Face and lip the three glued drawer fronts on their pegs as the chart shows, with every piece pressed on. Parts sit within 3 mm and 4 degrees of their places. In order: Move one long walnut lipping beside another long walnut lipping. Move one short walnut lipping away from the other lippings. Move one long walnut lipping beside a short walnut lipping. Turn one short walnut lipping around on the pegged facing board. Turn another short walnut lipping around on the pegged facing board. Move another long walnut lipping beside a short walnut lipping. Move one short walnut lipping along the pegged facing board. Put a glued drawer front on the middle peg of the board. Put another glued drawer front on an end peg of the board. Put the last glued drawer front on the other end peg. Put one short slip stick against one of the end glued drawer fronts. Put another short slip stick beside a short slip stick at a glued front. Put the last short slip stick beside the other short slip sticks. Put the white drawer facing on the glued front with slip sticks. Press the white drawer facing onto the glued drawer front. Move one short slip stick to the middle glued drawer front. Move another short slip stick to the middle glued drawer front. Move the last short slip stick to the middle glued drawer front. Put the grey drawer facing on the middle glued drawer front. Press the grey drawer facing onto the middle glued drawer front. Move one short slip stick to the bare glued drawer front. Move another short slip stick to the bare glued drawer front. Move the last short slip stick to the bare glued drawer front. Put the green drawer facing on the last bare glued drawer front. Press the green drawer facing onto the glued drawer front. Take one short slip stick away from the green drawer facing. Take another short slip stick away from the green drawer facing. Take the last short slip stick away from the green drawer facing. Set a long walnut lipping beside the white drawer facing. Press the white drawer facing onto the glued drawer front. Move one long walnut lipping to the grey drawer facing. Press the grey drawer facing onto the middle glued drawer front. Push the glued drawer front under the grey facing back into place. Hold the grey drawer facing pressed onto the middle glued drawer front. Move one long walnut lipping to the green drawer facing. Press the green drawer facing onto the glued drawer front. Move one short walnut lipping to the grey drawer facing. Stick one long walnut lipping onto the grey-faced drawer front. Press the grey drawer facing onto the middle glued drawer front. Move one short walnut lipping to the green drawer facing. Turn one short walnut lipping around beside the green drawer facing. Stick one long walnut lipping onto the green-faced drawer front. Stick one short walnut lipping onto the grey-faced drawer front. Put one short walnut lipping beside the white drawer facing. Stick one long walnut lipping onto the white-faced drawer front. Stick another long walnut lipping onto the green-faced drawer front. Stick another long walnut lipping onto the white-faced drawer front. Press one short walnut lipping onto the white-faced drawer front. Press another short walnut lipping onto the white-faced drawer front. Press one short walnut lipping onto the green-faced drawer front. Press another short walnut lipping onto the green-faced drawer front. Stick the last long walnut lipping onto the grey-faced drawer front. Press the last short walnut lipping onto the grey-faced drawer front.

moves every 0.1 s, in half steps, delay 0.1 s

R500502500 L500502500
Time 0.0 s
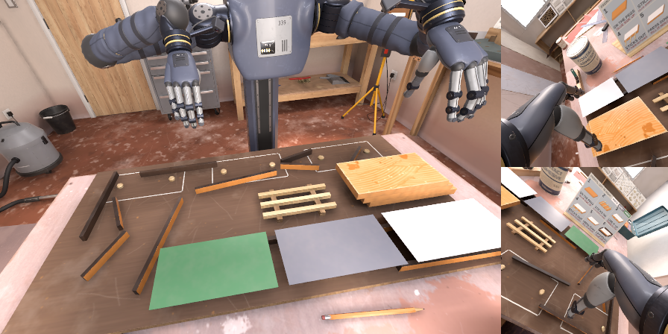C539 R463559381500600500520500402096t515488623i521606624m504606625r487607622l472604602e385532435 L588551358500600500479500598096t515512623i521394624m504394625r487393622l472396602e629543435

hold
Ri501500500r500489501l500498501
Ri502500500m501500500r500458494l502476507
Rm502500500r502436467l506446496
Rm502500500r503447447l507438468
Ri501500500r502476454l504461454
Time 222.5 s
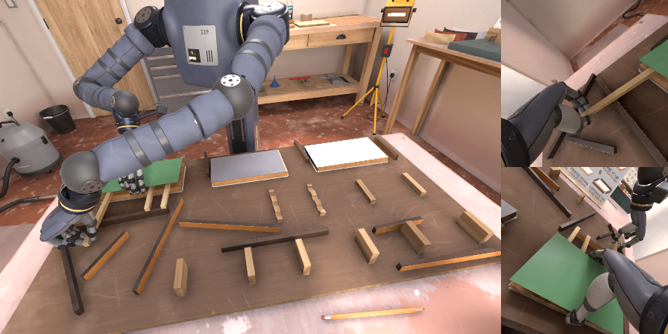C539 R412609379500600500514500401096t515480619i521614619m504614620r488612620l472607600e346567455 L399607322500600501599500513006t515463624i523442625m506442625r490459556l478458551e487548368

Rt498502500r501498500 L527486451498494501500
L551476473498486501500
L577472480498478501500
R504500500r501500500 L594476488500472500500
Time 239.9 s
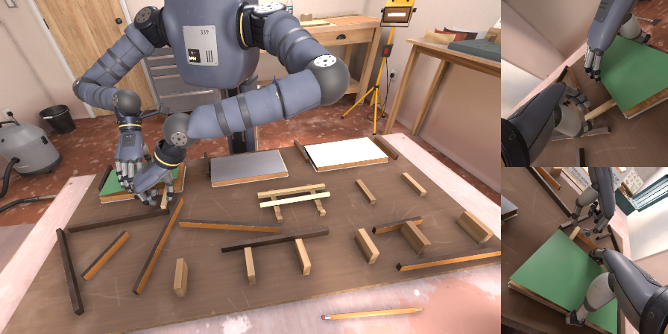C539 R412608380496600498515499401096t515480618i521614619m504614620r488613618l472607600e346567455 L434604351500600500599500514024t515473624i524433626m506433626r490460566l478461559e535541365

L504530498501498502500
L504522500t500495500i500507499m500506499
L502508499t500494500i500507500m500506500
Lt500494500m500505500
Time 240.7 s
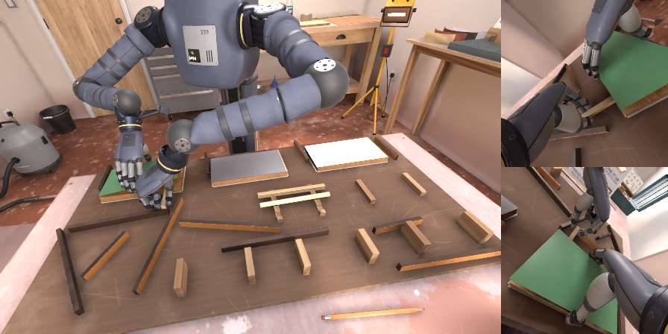C539 R412608380496600498515499401096t515480618i521614619m504614620r488613618l472607600e346567455 L435608350499600500599501515008t515466625i524443626m507442625r490460566l479461559e536543366

L506496475t502484494r500500497e498486496
L508496452t503477490i497513495m499510495r500500497l500500498
L509498431t503475489m500511495l500500498
L512502419t503475489i497514494m500512495r500500497l501499498
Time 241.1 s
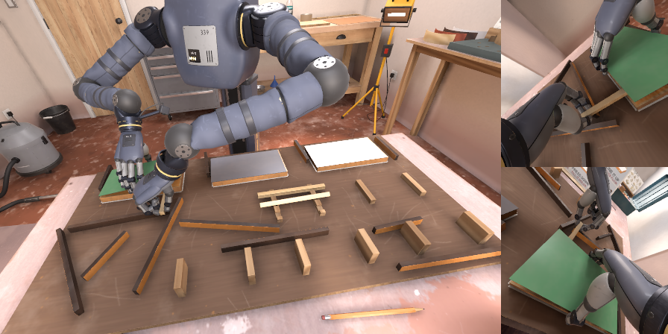C539 R412608380496600498515499401096t515480618i521614619m504614620r488613618l472607600e346567455 L436607343500600500599500515006t515464624i524442625m506442624r490460562l479460556e535541365

L512502416r500500497l501499498
L512498416
L516494423500498500500t503476490r500499497l500500498
L536486460498488501500t503477491i498513495m498511495l500500498e518484500
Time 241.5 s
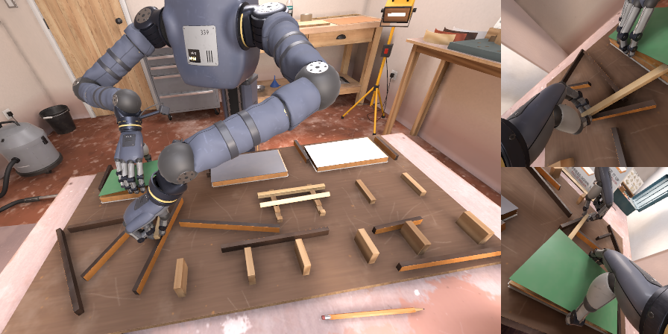C539 R412608379496600498515499401096t515480618i521614619m504614620r488613618l472607600e346567454 L440606323500600501599500516006t515464624i524443625m507442625r491460559l479460553e530544364

L557480499498476501500t503478491e563468510
L577478516498468501500t503479492i498512496m499510495r499499499l500499499
L586484521500464500500t503480492i497511496r499499499
L586488521500464500500
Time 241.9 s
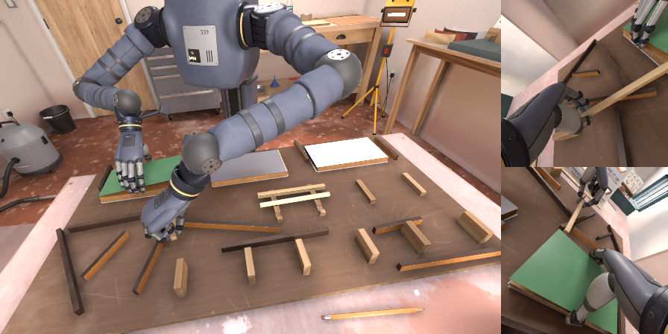C539 R412608380496600498515499401096t515480618i521614619m504614620r488613618l472607600e346567455 L455602324499600499593501537006t515464624i524443625m506442624r490459557l479459552e546537368

L584490521502464499500t502481493m499509496r500498499l500499499
L584492521502462499500
L586494521500462500500
L587496522500464500500
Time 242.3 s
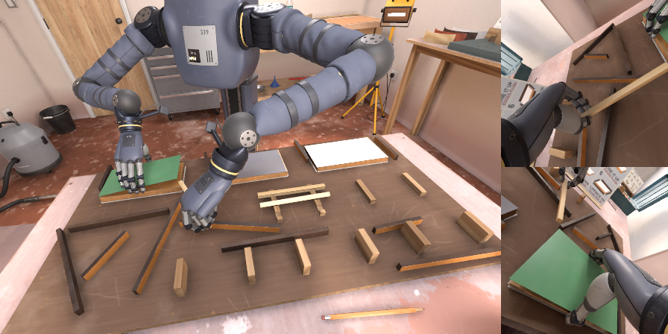C539 R412608380496600498515499401096t515480618i521614619m504614620r488613618l472607600e346567455 L471600328499600499581501559007t514464624i523443625m506443624r490457556l478458551e559535375

L586498521502464499500
L586502521502462499500
L586502521502462499500
L584502521502464499500
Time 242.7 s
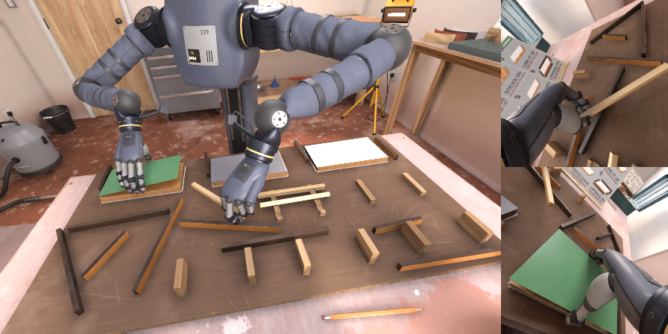C539 R412608379496600498515499401096t515480618i521614619m504614620r488613618l472607600e346567455 L493599333499600500559501581007t514464624i523443625m506443624r490457556l478458551e576532390

L584502521500464500500
L586504521500464500500
L586506521502464499500
L586508521502462499500
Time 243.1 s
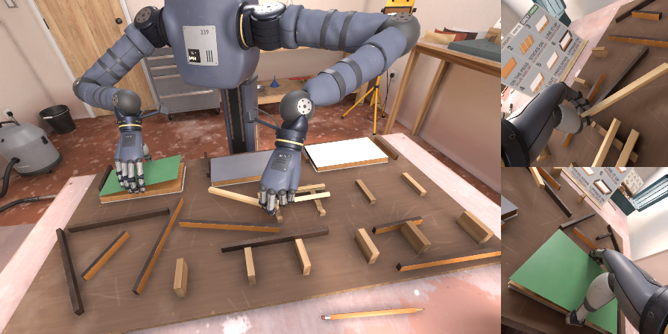C539 R412608380496600498515499401096t515480618i521614619m504614620r488613618l472607600e346567455 L511599338499600500534501594007t514464624i523443625m506443624r490457556l478458551e585529403

L586510521500462500500
L586514521499464498500
L583514520501464497500
L583514520502464499500e519486549
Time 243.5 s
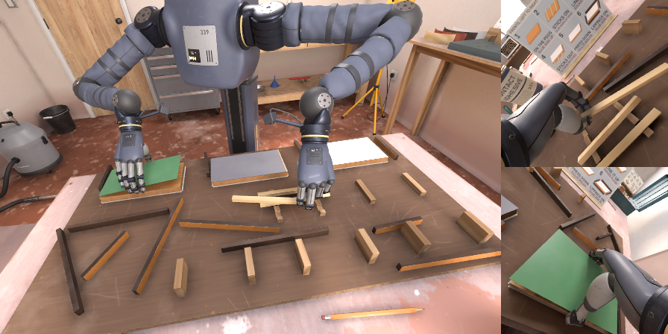C539 R412608380496600498515499401096t515480618i521614619m504614620r488613618l472607600e346567455 L528601342500600499510501599007t514464624i523443625m506443624r490457556l478458551e590525412

L579516520500466500500e517490548
L561520515500474500500
L538524510500484500500
L518520505500492500500
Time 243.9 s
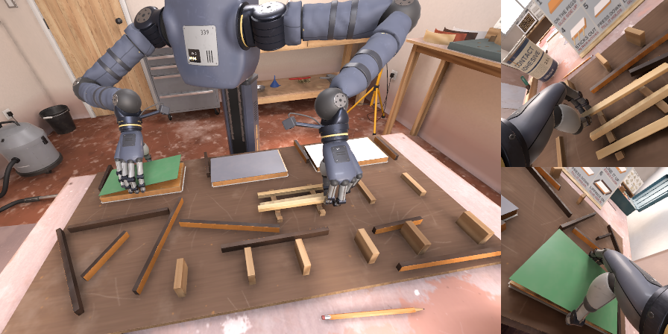C539 R412608380496600498515499401096t515480618i521614619m504614620r488613618l472607600e346567455 L543605346500600500488500599007t514464624i523443625m506443624r490457556l478458551e593523421

hold
hold
L500502500
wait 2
L502508499501500502500
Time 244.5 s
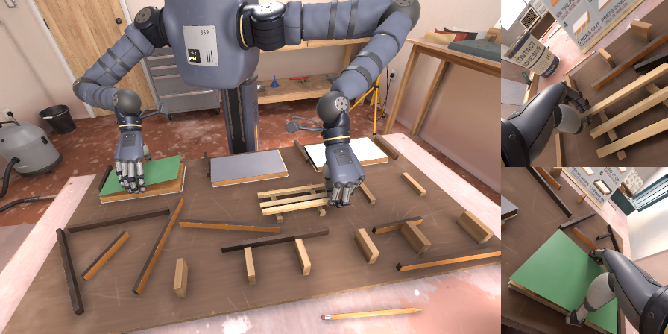C539 R412608380496600498515499401096t515480618i521614619m504614620r488613618l472607600e346567454 L544606346500600499486500599007t514464624i523443625m506443624r490457556l478458551e593523421

L502514499500500504500
L500516500
L500514500499500503500
L500514500
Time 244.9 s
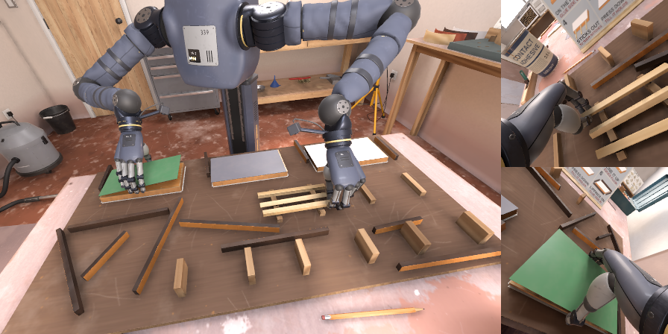C539 R412608380496600498515499401096t515480618i521614619m504614620r488613618l472607600e346567454 L544608346498600500486500599007t514464624i523443625m506443624r490457556l478458551e593523421

L500512500
L500508500
L500506500
hold
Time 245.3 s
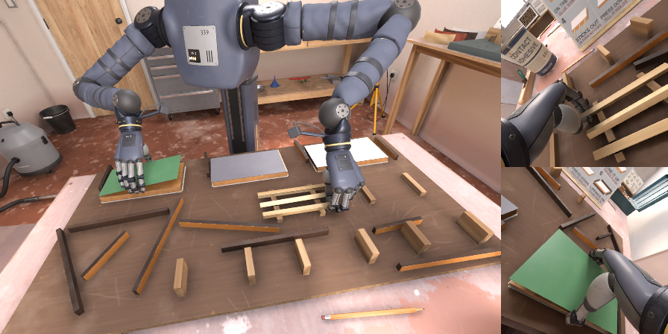C539 R412608380496600498515499401096t515480618i521614619m504614620r488613618l472607600e346567455 L544610345497600499486500599007t514464624i523443625m506443624r490457556l478458551e592523420

hold
hold
R496508497501502502500
R494514496
R496516497
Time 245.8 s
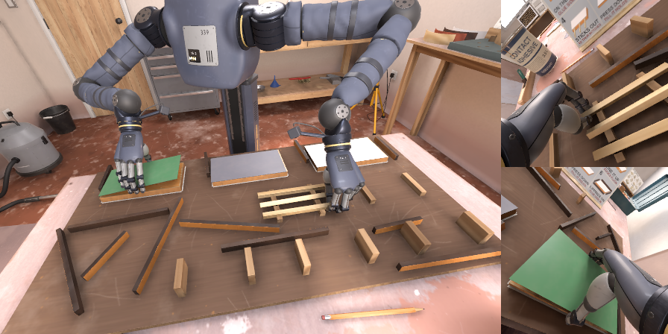C539 R412609379496600499515499401096t515480618i521614619m504614620r488613618l472607600e347567454 L544611345497600499486500599007t514464624i523443625m506443624r490457556l478458551e592523420

R497516499
R500512500 Lt501481493
R500510500
R499508498
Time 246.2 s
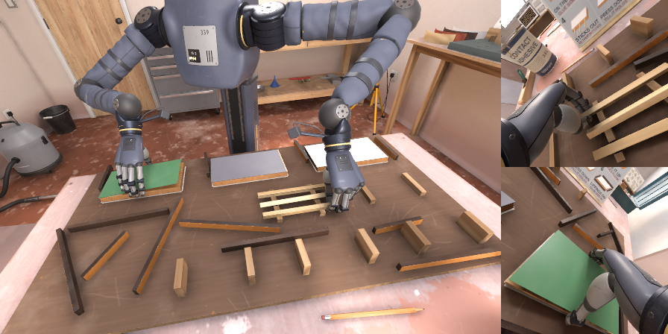C539 R411611379495600499514500401096t515479618i521614619m504614620r488613618l472607600e347568455 L544611346497600499486500599007t514464624i523443625m506443624r490457556l478458551e592523420

R499506498
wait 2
Ri500498501
Rt500501500i500499500
Rt500499499i500501499m500501499r500501499l500501499
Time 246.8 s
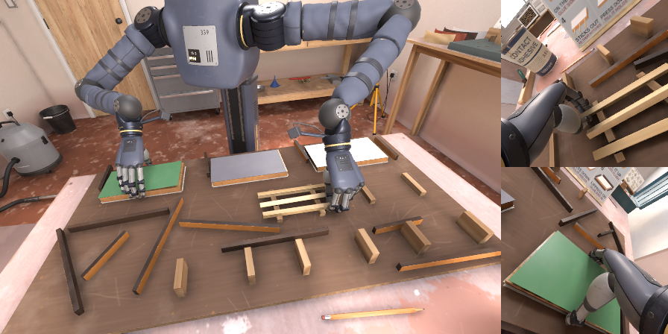C539 R411612379495600499514500401096t515479618i521614619m504614620r488613618l472607600e347568455 L544611345497600499486500599007t514464624i523443625m506443624r490457556l478458551e592523420

Rt499498499i500502498m500503498r500503498l500502498
Rt502496498i500504497m500504497r500504497l500504497
Rt500496498i500505497m500505497r500505497l500505497
Rt499495497i500505497m500505497r500506496l499509493
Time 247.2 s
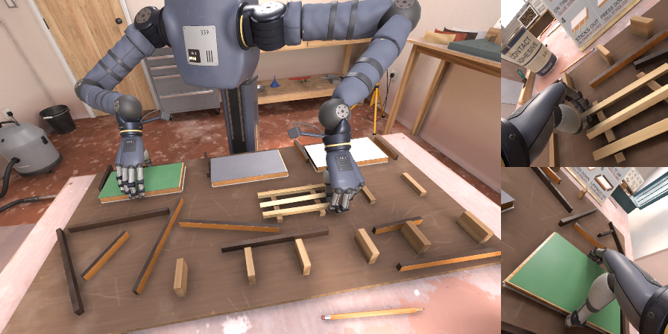C539 R411612379495600499514499401096t516475616i521617616m504617618r488617615l472611597e347568455 L544611345497600499486500599007t514464624i523443625m506443624r490457556l478458551e592523420

Rr500505497
Rt499498498i500502499
Rm500501499l500503497
Rm500501500r500501499
hold
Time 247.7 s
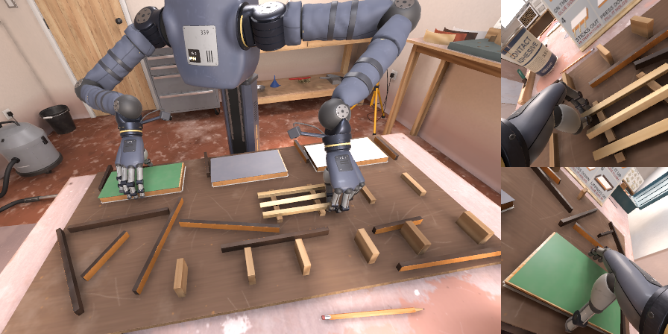C539 R411612379495600499514499401096t514473614i521621614m504622615r488622612l472617592e347568455 L544611345497600499486500599007t514464624i523443625m506443624r490457556l478458551e592523420

R500500500
R500490500
R500476500
R500472500e493480490
R501474502
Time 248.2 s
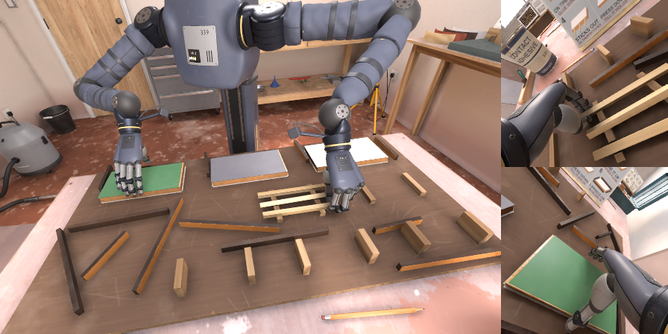C539 R411609379495600498514499401096t514473614i521621614m504622616r488622611l472617592e347567455 L544611345497600499486500599007t514464624i523443625m506443624r490457556l478458551e592523420

R500484500
hold
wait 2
Lt501491497i499506498m500505498
L500500500t499500500i500501500m500501500
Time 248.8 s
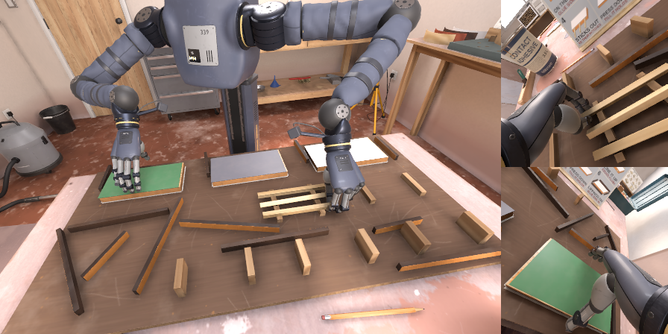C539 R411606379495600499514499401096t514473614i521621614m504622616r488622611l472617592e346565453 L544611345497600499486500599007t514464624i523443625m506443624r490457556l478458551e592523420

Lt500501500i500498500m500498500
L498498501t500502500i500497500m500497500
L498480501t500503500i500496500m500496500
L496464502503500501500t501508500i500491500m500492500r500501502l500501501
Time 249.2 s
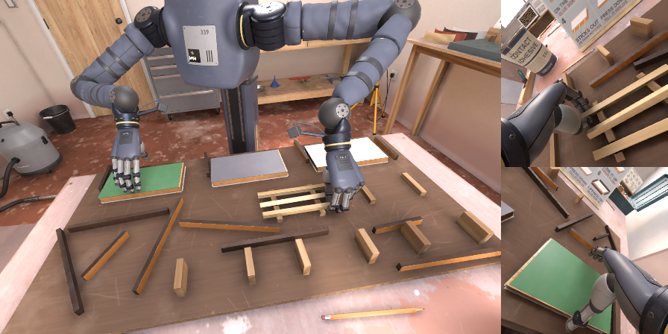C539 R411606379495600499514499401096t514473614i521621614m504622616r488622611l472617592e346565453 L544610346497600499486500599012t514467624i523440625m506440625r490457556l478458551e592523420

L480468505514500502500t501509500i500490500m500491500r500503503l501503503
L461482510527500500500r500502506l500501504
L451492513534500501500m501496501r500501504l500501503
L448498512535500503500r500500503l500501506
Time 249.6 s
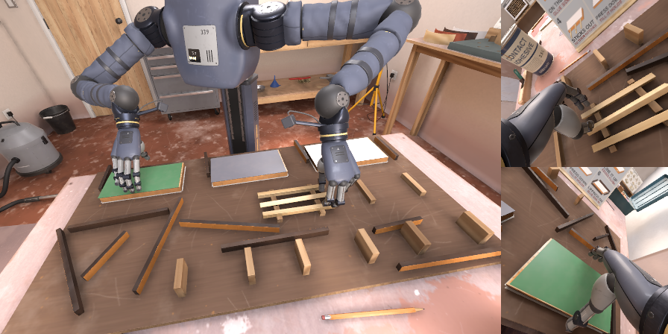C539 R411606379495600499514499401096t514473614i521621614m504622616r488622611l472617592e346565453 L539603348496599513486487598030t514476624i523431625m506431625r490460560l478460554e592523419

L449500514535500503500r500499504
L453500514532502502500
L461506510526502503500r500500502
L470510508519500502500r500500502
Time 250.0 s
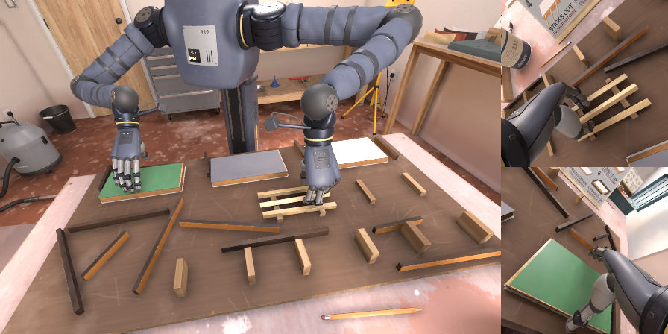C539 R411606379495600499514499401096t514473614i521621614m504622616r488622611l472617592e346565453 L528603351494593537487463592031t514476624i523430626m507430626r490459564l478461559e588526408

L485512510511500499500r500501501
L495514509r500501501
L499510512
L498504514
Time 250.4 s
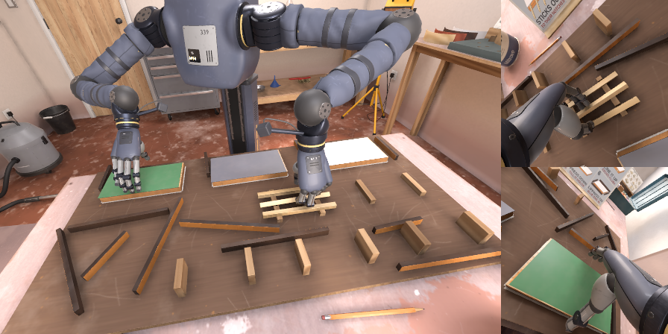C539 R411606379495600499514499401096t514473614i521621614m504622616r488622611l472617592e346565453 L525605353494590543487457589031t514477624i523430626m507430626r490460566l478461559e586528403

L499502516
L499504516
L498504519
L498502519
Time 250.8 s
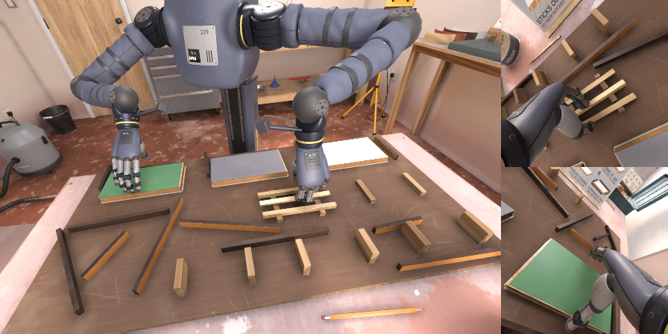C539 R411606379495600499514499401096t514473614i521621614m504622616r488622611l472617592e346565453 L525604356494591542487458590032t514477624i523429625m507430625r490460566l478461559e586528405

L498494519i501501500
L499482512
L499484503
L500494500
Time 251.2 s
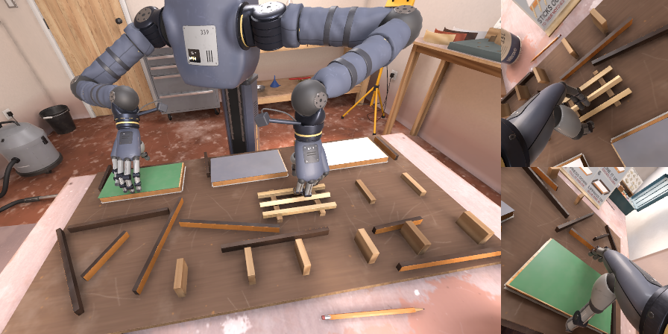C539 R411606379495600499514499401096t514473614i521621614m504622616r488622611l472617592e346565453 L524601359494590543487457589031t514477624i524430625m507430626r490460566l478461559e587527407

L500500500
hold
hold
R501492502 L500492500
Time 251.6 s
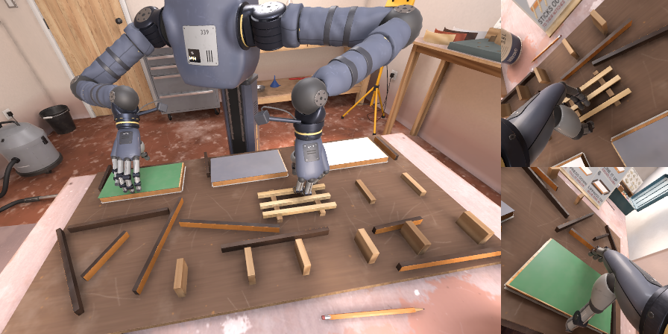C539 R411606379495600499514499401096t514473614i521621614m504622616r488622611l472617592e346565453 L524601359494590543487457589031t514477624i524430625m507430626r490460566l478461559e587527407

R501484502 L500484500
L500488500
R497498499
hold
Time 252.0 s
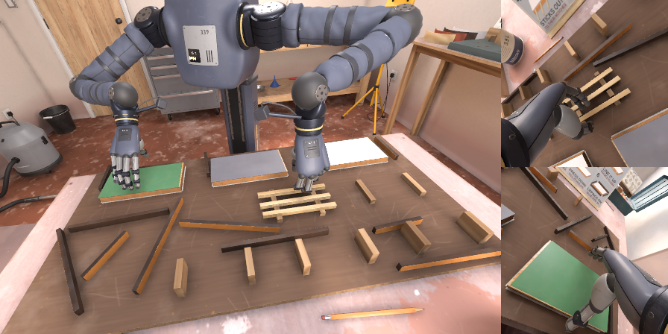C539 R411603379495600499514499401096t514473614i521621614m504622616r488622611l472617592e346564453 L524598359494590543487457589031t514477624i524430625m507430626r490460566l478461559e588526407

hold
B500500501
B494500510
B483500526
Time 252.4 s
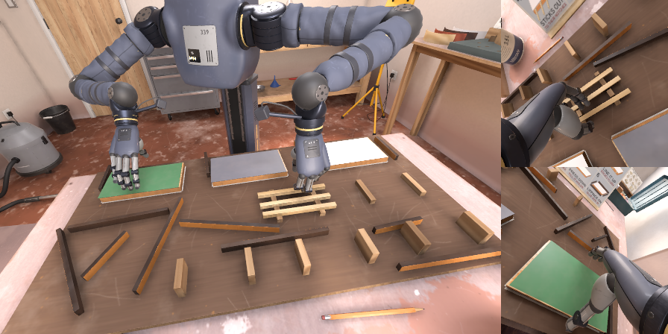C539 R412603379495600499515499401096t514473614i521621614m504622616r488622611l472617592e346564453 L525598359494590543486457589031t514477624i524430625m507430626r490460566l478461559e588526408

R506500504 L505500506 B472499539
B465499545
R504498505 L504500507 B461499551
B460499553
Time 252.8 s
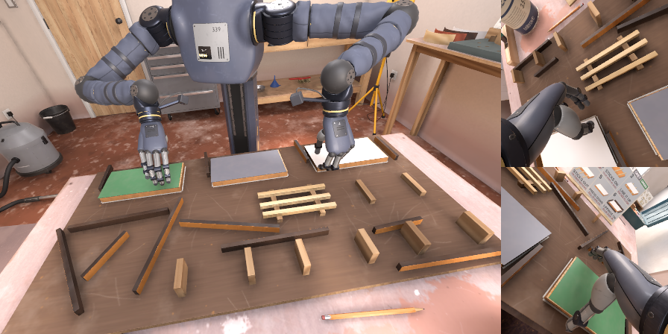C539 R432603384495600498529500404096t514473614i521621614m504622616r488622611l472617592e354564447 L547598382488590541473457586031t514477624i524430625m507430626r490460566l478461559e600526434

B464499550
L499502498 B472500539
B482501524
R496506495
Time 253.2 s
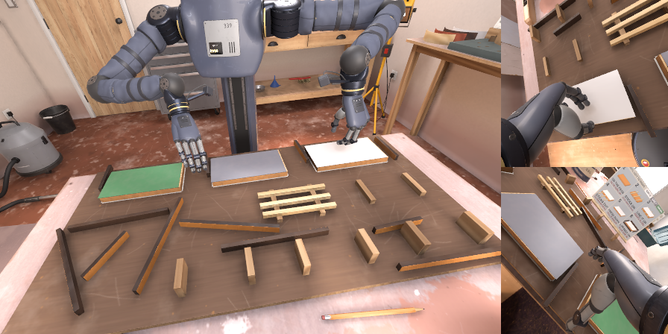C539 R452603395496600497543499410096t514473614i521621614m504622616r488622611l472617592e367564445 L566598409481590539461457581031t514477624i524430625m507430626r490460566l478461559e611526474

L494504492
L496504493
hold
R502500504
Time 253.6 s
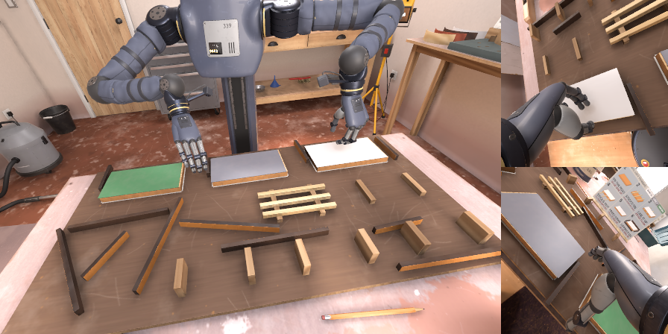C539 R451603394496600498543500410096t514473614i521621614m504622616r488622611l472617592e367564446 L564598408482590539461457581031t514477624i524430625m507430626r490460566l478461559e611526473

hold
hold
hold
hold
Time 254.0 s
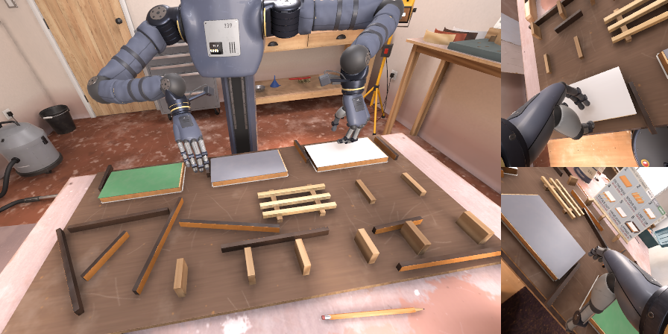C539 R452603394496600497543499410096t514473614i521621614m504622616r488622611l472617592e367564445 L565598409482590539461457581031t514477624i524430625m507430626r490460566l478461559e611526474

hold
L481500485497504499500 B500500500
L458496465495508498500
L439492447492510497500
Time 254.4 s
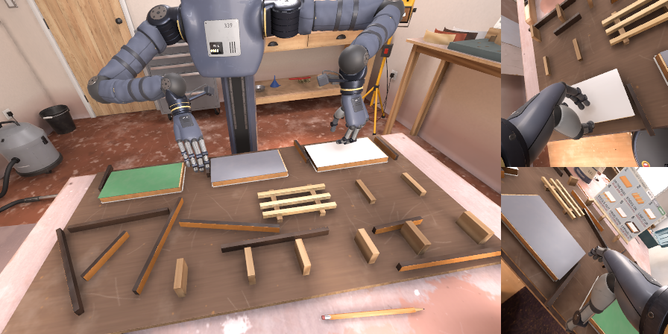C539 R452603394496600497544499410096t514473614i521621614m504622616r488622611l472617592e367564444 L563598406483591538462458582031t514477624i524430625m507430626r490460566l478461559e611527472

L425492437489514496500
L418492433488516495500
L418492433488514495500
L418494431488514497500
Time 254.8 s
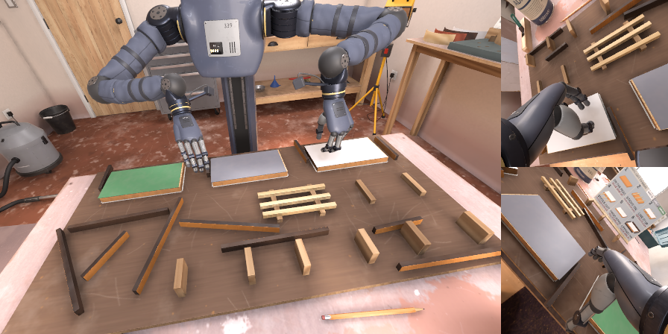C539 R452603394496600497543499410096t514473614i521621614m504622616r488622611l472617592e367564444 L545595391490594532470467590031t514477624i524430625m507430626r490460566l478461559e604533450

L418496431488516497500e451512417
L418500433488516497500e446510422
L418504433488514497500e442512426
L418506433488514499500e437510430
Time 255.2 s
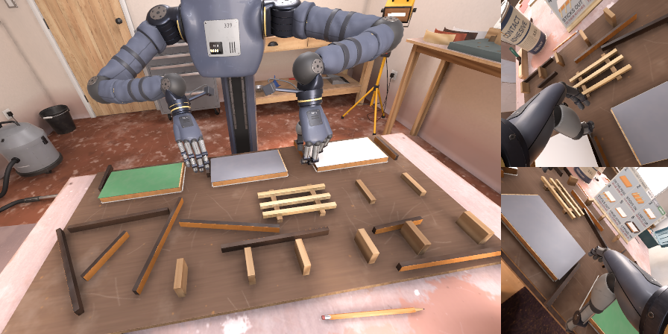C539 R452603394496600497543499410096t514473614i521621614m504622616r488622611l472617592e367564444 L529595377495597525479474594031t514477624i524430625m507430626r490460566l478461559e595536436

L418506431487516500500
L418506431487516500500
L420508432486516498500
L420510432487514500500
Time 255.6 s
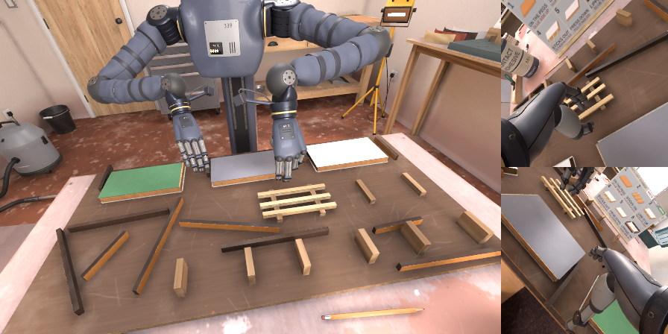C539 R452603394496600497543499410096t514473614i521621614m504622616r488622611l472617592e367564444 L511596362499598517491483598031t514477624i524430625m507430626r490460566l478461559e581539422

L421516434487514500500
L420518432487516500500
L420520432487516502500e421508465
L422520436486514503500e423504471
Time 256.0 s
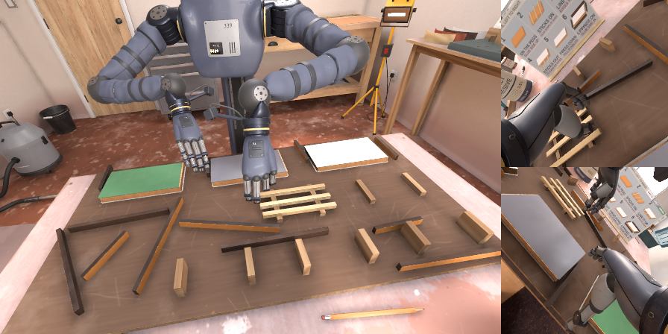C539 R452603394496600497543499410096t514473614i521621614m504622616r488622611l472617592e367564444 L493599347501600508502492600031t514477624i524430625m507430626r490460566l478461559e564542412

L428522439486512503500
L449528456490510503500
L472534474494506501500
L492526488
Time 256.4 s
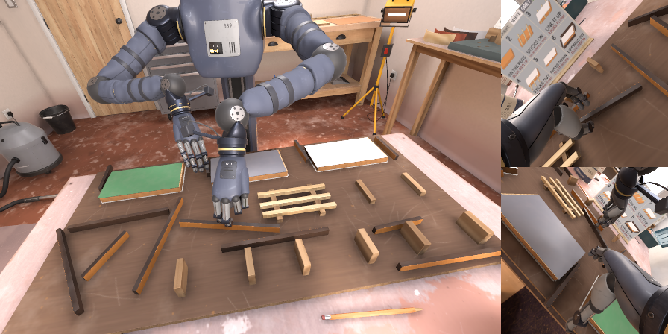C539 R452603394496600497543499410096t514473614i521621614m504622616r488622611l472617592e367564444 L480603335500600501511499599031t514477624i524430625m507430626r490460566l478461559e548544407

L498514496
hold
hold
hold
L504512498t501495500i500505500m500506500
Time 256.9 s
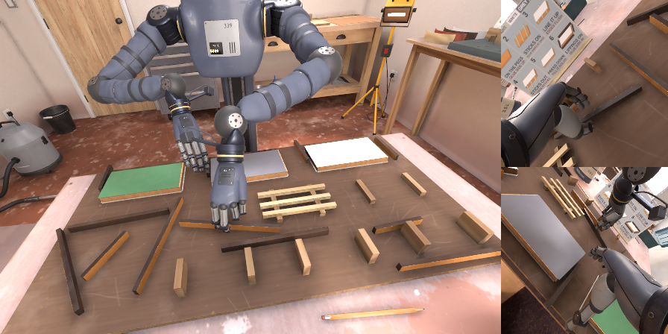C539 R452603394496600497544499410096t514473614i521621614m504622616r488622611l472617592e367564444 L479606334500600500511500599031t514477624i524430625m507430626r490460566l478461559e546546407

L505522497
L504526498500502500500i499505500m500506500
L502524499t500496500i499505500m500506500
L500516500t500497500i500505500m500506500
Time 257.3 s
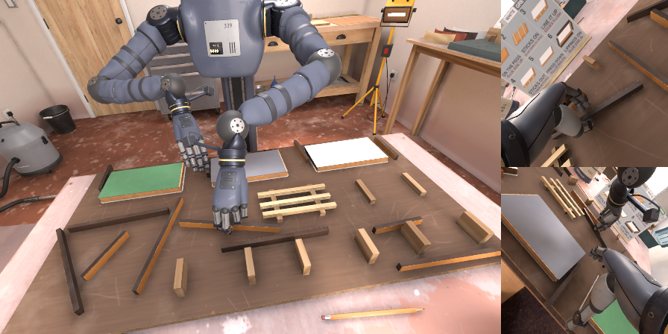C539 R452603394496600497543499410096t514473614i521621614m504622616r488622611l472617592e367564444 L480609334500600500512500599022t515472624i524435625m507436626r490460566l478461559e546548408

Lt500496500i500505500m500506500
Lt500496500i500505500m500505499
Lt500496500i500505500
Lt500496500
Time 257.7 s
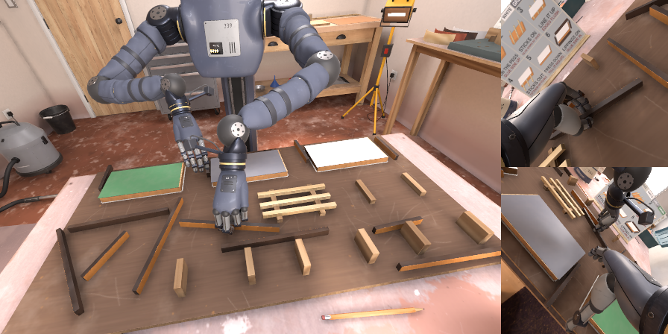C539 R452603394496600497543499410096t514473614i521621614m504622616r488622611l472617592e367564444 L480611334500600500512500599011t515468624i524441626m507442626r490460566l478461559e545549408

Lt500498500
Lt500493498i499503499m499504499
L500500500t501486495i498507497m499508497r500500497l501499498
L500488500t502482493i498509496m499509495
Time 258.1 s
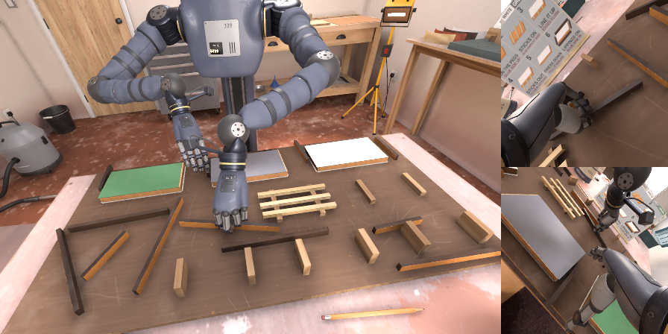C539 R452603394496600497543499410096t514473614i521621614m504622616r488622611l472617592e367564444 L480611334500600500512500599008t515466624i524443626m507444625r490460566l478461559e545549408

L505474502t502484494r500500497l501499497
L523466511500498500500i499509497m500509496r500500497
L544466521500496500500t502482493i498510496r500500497l500500498
L565468533500494500500t502481493m499510496r500500497l500500498e572478516
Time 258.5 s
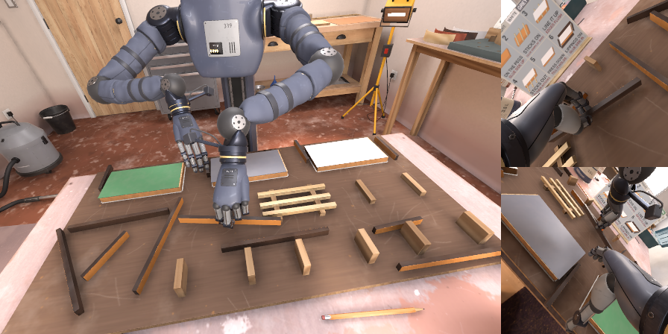C539 R452603394496600497543499410096t514473614i521621614m504622616r488622611l472617592e367564444 L481606335500600500511500599005t515465624i524444625m506445625r490460562l479460556e549546408

L578474542501492502500t501482493r500500497l500500498e586476525
L587486547503492501500t501483494i498509497m499509496l500499498e591482536
L591498549502492499500t501484494r500499498l500499498e587488542
L591504549502492499500t501485495i499508497m500508496l500499498
